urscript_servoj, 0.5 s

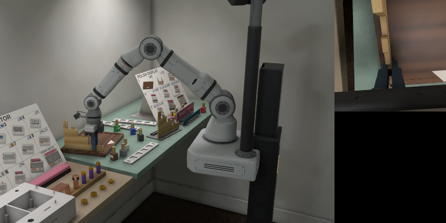R joints -14 46 92 0 41 9, 633 140 44, 1 0 -100, 8 -100 0, 5. Torso joints 522. Camera -242 1734 807, 29 -90 -31, -95 -31 1
servoj([-0.2395, 0.8106, 1.6126, -0.0025, 0.7099, 0.1593])
rq_move(242)
set_torso([0.522])

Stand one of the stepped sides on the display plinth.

servoj([-0.2393, 0.8109, 1.6112, -0.0020, 0.7119, 0.1587])
rq_move(189)
